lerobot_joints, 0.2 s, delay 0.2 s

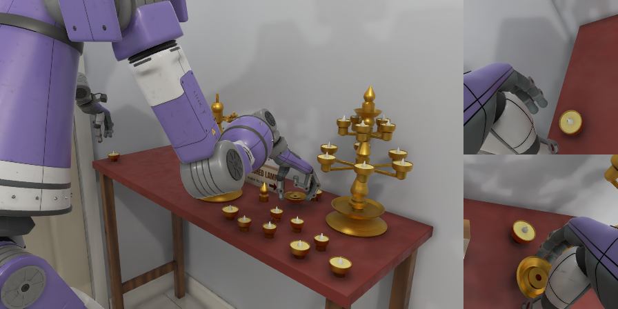R joints 34 18 -12 92 -14 -86 67, 497 -311 35, 0 0 -100, 55 -83 0, 54, tips 15 11 125, 24 80 125, 6 79 125, -10 41 60. L joints 44 66 -41 96 31 -52 61, 506 426 99, 4 2 -100, -92 -40 -4, 46, tips 15 -16 125, 24 -78 125, 6 -77 125, -10 -40 66. Torso joints 465. Base. Camera -406 -649 431, 82 49 -29, 51 -86 1
{"right_j1.pos": 33.7, "right_j2.pos": 18.2, "right_j3.pos": -12.0, "right_j4.pos": 92.5, "right_j5.pos": -14.1, "right_j6.pos": -85.6, "right_j7.pos": 67.0, "right_grip.pos": 56, "right_thumb_x.pos": 14.9, "right_thumb_y.pos": 11.0, "right_thumb_z.pos": 124.6, "right_index_x.pos": 23.6, "right_index_y.pos": 80.4, "right_index_z.pos": 125.5, "right_middle_x.pos": 6.4, "right_middle_y.pos": 79.4, "right_middle_z.pos": 125.2, "right_ring_x.pos": -10.2, "right_ring_y.pos": 41.3, "right_ring_z.pos": 59.9, "left_j1.pos": 44.2, "left_j2.pos": 66.2, "left_j3.pos": -41.0, "left_j4.pos": 95.5, "left_j5.pos": 31.1, "left_j6.pos": -51.7, "left_j7.pos": 60.5, "left_grip.pos": 48, "left_thumb_x.pos": 15.0, "left_thumb_y.pos": -16.4, "left_thumb_z.pos": 124.7, "left_index_x.pos": 24.1, "left_index_y.pos": -77.7, "left_index_z.pos": 125.4, "left_middle_x.pos": 6.5, "left_middle_y.pos": -77.2, "left_middle_z.pos": 125.4, "left_ring_x.pos": -9.9, "left_ring_y.pos": -40.4, "left_ring_z.pos": 66.0, "t1.pos": 464.9, "forward.pos": 0.0, "left.pos": 0.0, "turn_left.pos": 0.0}

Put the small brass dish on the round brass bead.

{"right_j1.pos": 37.1, "right_j2.pos": 18.9, "right_j3.pos": -13.2, "right_j4.pos": 96.9, "right_j5.pos": -10.6, "right_j6.pos": -88.9, "right_j7.pos": 59.8, "right_grip.pos": 41, "right_thumb_x.pos": 14.9, "right_thumb_y.pos": 16.1, "right_thumb_z.pos": 124.5, "right_index_x.pos": 23.3, "right_index_y.pos": 78.7, "right_index_z.pos": 125.4, "right_middle_x.pos": 6.4, "right_middle_y.pos": 76.9, "right_middle_z.pos": 125.2, "right_ring_x.pos": -10.2, "right_ring_y.pos": 41.3, "right_ring_z.pos": 59.9, "left_j1.pos": 44.2, "left_j2.pos": 66.2, "left_j3.pos": -41.0, "left_j4.pos": 95.5, "left_j5.pos": 31.1, "left_j6.pos": -51.7, "left_j7.pos": 60.5, "left_grip.pos": 48, "left_thumb_x.pos": 15.1, "left_thumb_y.pos": -16.5, "left_thumb_z.pos": 124.7, "left_index_x.pos": 24.1, "left_index_y.pos": -78.0, "left_index_z.pos": 125.7, "left_middle_x.pos": 6.0, "left_middle_y.pos": -77.6, "left_middle_z.pos": 125.4, "left_ring_x.pos": -9.8, "left_ring_y.pos": -40.3, "left_ring_z.pos": 65.5, "t1.pos": 464.9, "forward.pos": 0.0, "left.pos": 0.0, "turn_left.pos": 0.0}
